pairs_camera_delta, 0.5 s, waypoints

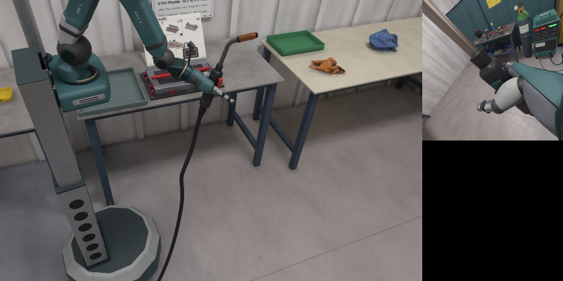R 42 -204 1260, 71 0 71, 45 78 -45, 60, tips 20 13 126, 26 141 99, 5 35 93. Base. Camera 2044, 5 -73 -68

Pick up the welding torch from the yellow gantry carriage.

position x=+4 y=-2 z=-1 rotation rx=-0.1 ry=+0.2 rz=-0.3 grip=-2 thumb thumb_x=+1 thumb_y=+1 thumb_z=+0 middle middle_x=+0 middle_y=-1 middle_z=-1 | base forward=+163 left=+1 turn_left=+1.0
